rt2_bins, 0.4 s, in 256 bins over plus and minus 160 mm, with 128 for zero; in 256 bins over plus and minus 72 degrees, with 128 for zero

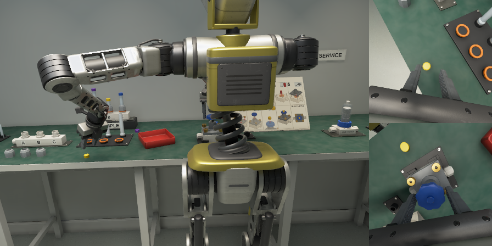R 381 21 124, 0 0 -100, 27 96 0, 64. L 223 566 65, 35 42 -84, 76 -64 -1, 38. Base. Camera -751 155 451, 95 0 -30, -1 -100 -3

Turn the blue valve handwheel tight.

0 128 128 128 128 129 176 146 128 128 128 128 128 128 166 128 128 128
